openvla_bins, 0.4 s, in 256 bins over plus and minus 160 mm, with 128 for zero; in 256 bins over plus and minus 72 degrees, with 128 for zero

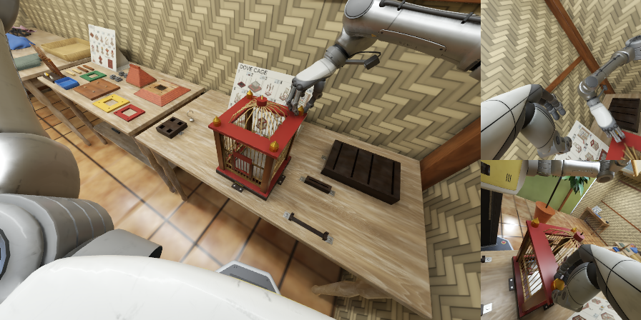R 203 -170 540, 1 64 77, -99 12 -9, 17, tips 16 34 133, 26 67 135, 6 66 135, -11 43 69. L 37 -397 334, 32 50 80, -87 49 4, 42, tips 14 -22 134, 25 -80 135, 7 -80 135, -11 -80 131. Base. Camera 583, 0 -64 -77

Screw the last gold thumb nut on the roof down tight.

129 129 127 128 174 184 2 129 134 125 127 124 126 128 125 126 128 128 126 129 128 128 128 128 128 103 128 128 128 128 128 128 128 128 128 128 128 128 128 128 128
